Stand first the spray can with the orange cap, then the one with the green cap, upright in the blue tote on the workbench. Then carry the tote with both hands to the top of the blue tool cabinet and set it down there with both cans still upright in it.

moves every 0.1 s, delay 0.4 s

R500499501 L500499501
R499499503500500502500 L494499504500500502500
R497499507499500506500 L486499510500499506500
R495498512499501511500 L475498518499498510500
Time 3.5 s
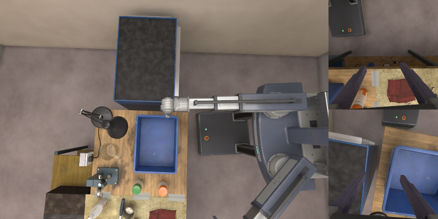C584 R500788280500600500505500400080e525725280 L571788108500600500505500400080e588725126

R492496516499502516500 L466496525499498513500
R491493518500502518500 L459494529499498515500
R491491519500501518500 L457492530499498516500
R491488519500501518500 L457490530499497517500
R490486519500502519500 L458488530499497517500
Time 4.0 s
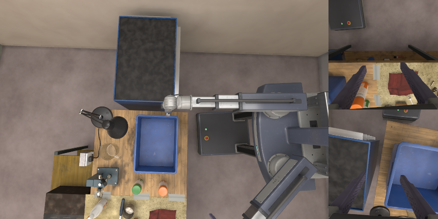C584 R498788283490599499504500400080e528725283 L564788112491600499506500400080e588725130

R490483519500502519500 L458486529498497517500
R491481519500501519500 L459485528498498516500
R491479519500501519500 L458483529498498517500
R491477519500502519500 L458481529498498517500
R491475519500502518500 L459479529498497517500
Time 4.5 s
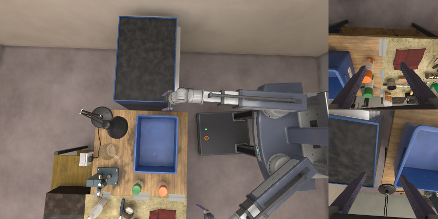C584 R493783292459591500501500400080e543725290 L543784127464593496511500401080e585725144

R492472519500501519500 L458477529498497517500
R493474517500501517500 L463478526498498515500
R494477514500501514500 L469481521498499512500
R495482511500501510500 L478485515498499509500
R497487507500501507500 L485489510499499506500
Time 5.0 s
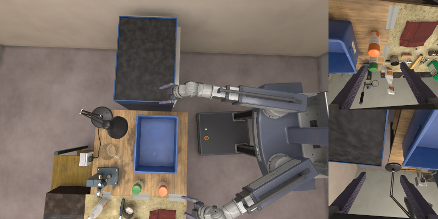C584 R489772301433574501499500400080e555725296 L522775142440579490516500401080e582725158

R498492504500501504500 L492493506500500504500
L496496503500500502500
R500498500
L500499500
hold
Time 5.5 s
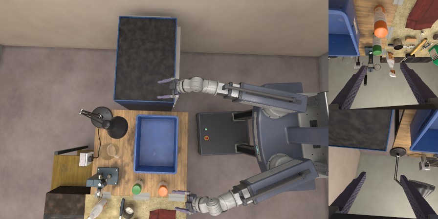C584 R486763307420560502497499400080e561725301 L509768150428568487518500402080e578725168

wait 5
R500501500 L501502500
R500506500e501507500 L501507500e500507500
R500512500e501513500 L500512500e500513500
R500517500e501518500 L500517500e500518500
R500521500e500521500 L500522500e499521500
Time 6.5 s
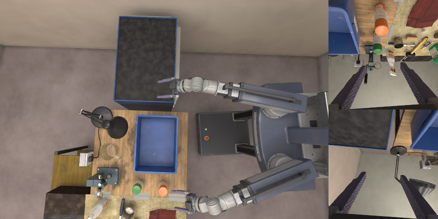C584 R486762307419559502497500400080e561725301 L509767151427567487518500402080e578725168

R501525500e499524500 L500526500e498524500
R501529500e498524500 L500530500e496524499
R500528500e498524500 L500529500e497524499
R500527500e498523500 L500528500e498523500
R500525500500500502500e500524500 L500526500e500524500
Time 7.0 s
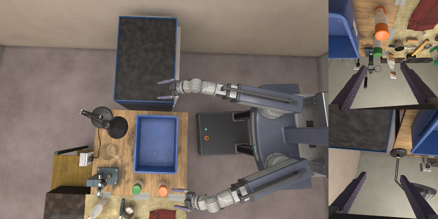C584 R486770307419559502497500400080e561732301 L509775150427567487518500402080e578732168

R500526500e500524500 L500527500e499524500
R500526500e499524500 L501527500e500524500
R500526500e500524500 L501527500e500524500
R500526500e500524500 L500526501e500524500
R500526500e500524500 L500526500e499524500
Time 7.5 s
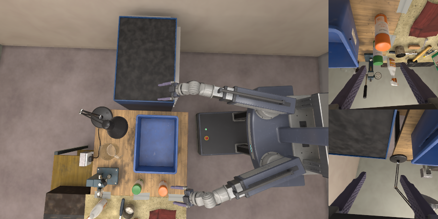C584 R486783307420560502497500400080e561744301 L509789150428568487518500402080e577744168

R500526500e500524500 L500526500e500524500
R501527500e500524500 L500527500e499524500
R501526500e500524500 L500527500e499524500
R500525500e500524500 L500526500e500524500
R500525500e500524500 L501526500e500524500
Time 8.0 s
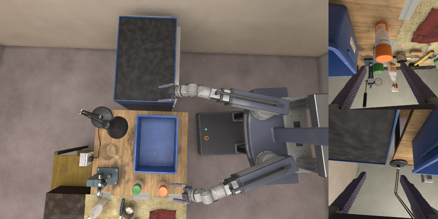C584 R486796307420560502497500400080e561757301 L509801150428568487518500402080e577757168

R500526500e500524500 L501526500e500524500
R500526500e499524500 L500526500e499524500
R500526500e499524500 L500526500e499524500
R500526500e500524500 L500527500e499524500
R500525500e500524500 L500525500e500524500
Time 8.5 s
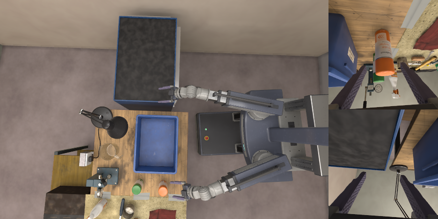C584 R486808307420560502497500400080e561770301 L509814151428568487518500402080e577770168

R500522500e502524500 L500522500e501524500
R501517500e503521500 L500517500e503521501
R501511501e502514500 L501511500e502514500
Re501506500 L500505500e500506500
Le500501500
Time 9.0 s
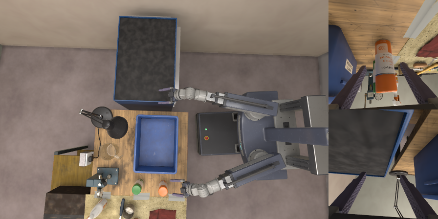C584 R486821307420560502497500400080e561782301 L509826150428568487518500402080e577782168

R500499500
hold
hold
L492501499500500499500
L484503497
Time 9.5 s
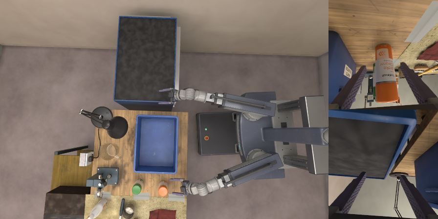C584 R486825307419559502497499400080e561788301 L509830150427567487518500402080e577788168

L476504495501500498500
L473504494501499497500
L473504494
L475503495500499498500
L481503496500500498500
L487502497
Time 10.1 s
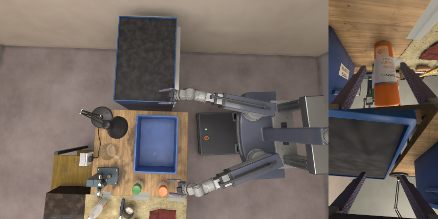C584 R486825307419559502497500400080e561788301 L502831149429569487518500402080e571788166

L494501498
L498500500
hold
L500499500
hold
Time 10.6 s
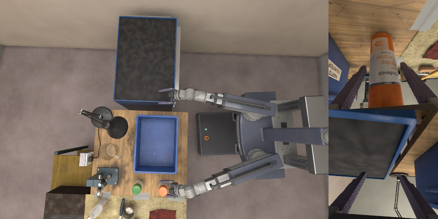C584 R486825307419559502497500400080e561788301 L492833147432572487519500402080e558788164

L500499500500500500460
L500500500500500500460
L500500500500500500460
hold
L501499500500500501460
L501499500500500501460
L500499500500500500490
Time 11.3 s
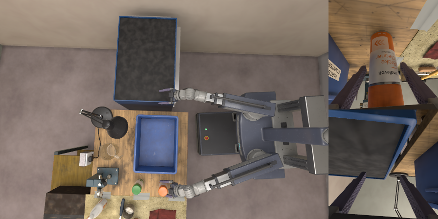C584 R486825307419559502497500400080e561788301 L491833147432572487519500402079e558788164

L500499500500500500490
L500499501500500500490
hold
hold
L501499500
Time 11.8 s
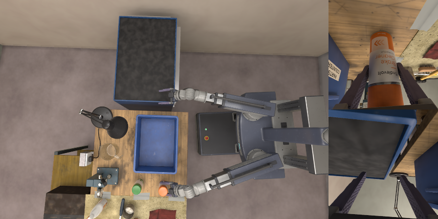C584 R486825307419559502497500400080e561788301 L491833147432572487519500402062e558788164

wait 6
R500498500 L501498500
R500494500e500496500 L501494500e501496500
R501488500e500489500 L500487500e501489500
R501481500e500482500 L500480500e500482500
R501476500e501479500 L501475500e502479501
R500471500e502476500 L501470500e504476501
R500468500e503476500 L501467500e505476501
